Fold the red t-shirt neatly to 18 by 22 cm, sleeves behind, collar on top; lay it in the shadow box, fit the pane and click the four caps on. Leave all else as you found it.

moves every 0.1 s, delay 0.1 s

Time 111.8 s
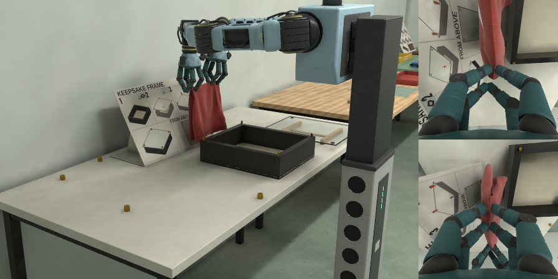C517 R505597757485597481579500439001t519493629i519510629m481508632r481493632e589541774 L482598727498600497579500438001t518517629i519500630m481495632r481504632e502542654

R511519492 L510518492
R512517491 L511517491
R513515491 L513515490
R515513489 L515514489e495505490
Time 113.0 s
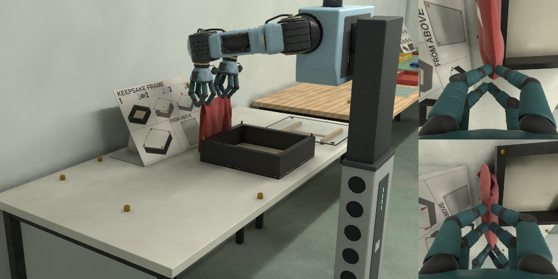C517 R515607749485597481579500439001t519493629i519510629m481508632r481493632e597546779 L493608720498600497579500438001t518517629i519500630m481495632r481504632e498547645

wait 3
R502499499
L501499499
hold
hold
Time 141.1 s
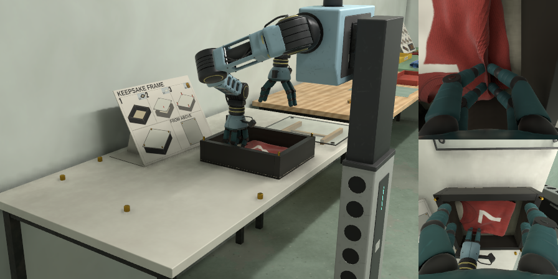C517 R567611740495600493582500443112t519434631i519566631m481566631r481434631e633543786 L525649708496600495429494430000t519505632i519489632m481491632r481507633e503561647

L501484495495496504500
L500485494495495504500
L500485494495495504500
L500486493495495504500
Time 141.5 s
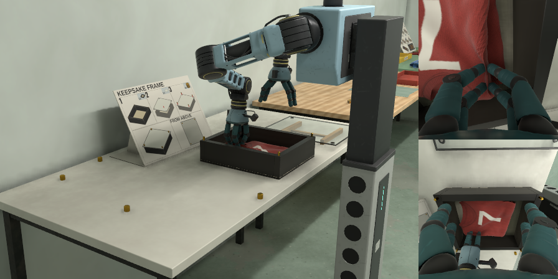C517 R567611740495600493582500443112t519434631i519566631m481566631r481434631e633543786 L525644707492599489432487428000t519505632i519489632m481491632r481507633e502559648

L499488493496495504500
L498491493496495504500
L497493493496494504500
L497495492496494504500
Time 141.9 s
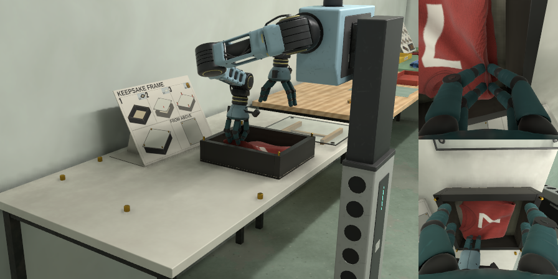C517 R567611740495600493582500443112t519434631i519566631m481566631r481434631e633543786 L525640705489598484437480425000t519505632i519489632m481491632r481507633e502557649

L497497492496494504500
L497497492497494504500
L498498494498496503500
hold
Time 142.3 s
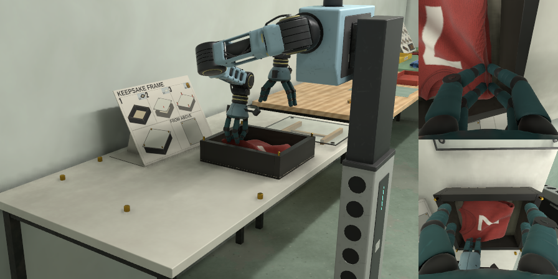C517 R567611740495600493582500443112t519434631i519566631m481566631r481434631e633543786 L524639703486597479443475422000t519505632i519489632m481491632r481507633e502557649

L499500497499499501500
L500500498
hold
hold
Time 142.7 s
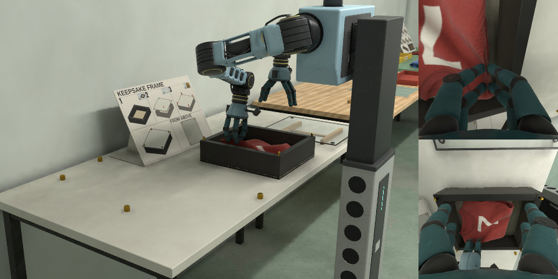C517 R567611740495600493582500443112t519434631i519566631m481566631r481434631e633543786 L523639702485596478444474421000t519505632i519489632m481491632r481507633e502557649

L501502500
L503505501500501500500
L504508502499502500500
L504509503
L504510503499502500500
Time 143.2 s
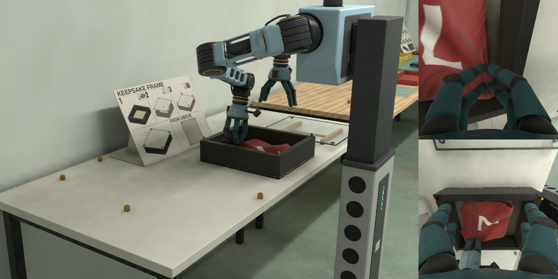C517 R567611740495600493582500443112t519434631i519566631m481566631r481434631e633543786 L524641703485596478443473422000t519505632i519489632m481491632r481507633e504558651

L504510503500502500500
L504510502500502500500
L504510501499502500500
L503510500
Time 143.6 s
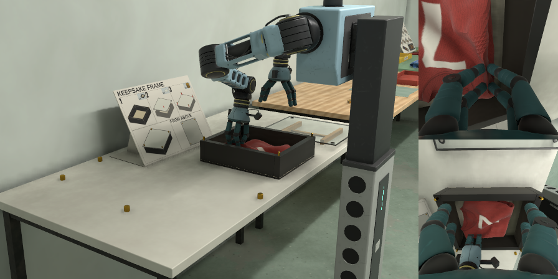C517 R567611740495600493582500443112t519434631i519566631m481566631r481434631e633543786 L525644704485596477442473424000t519505632i519489632m481491632r481507633e505560653

L502510500
L502511500500501501500
L502511500499501501500e505503506
L501510498
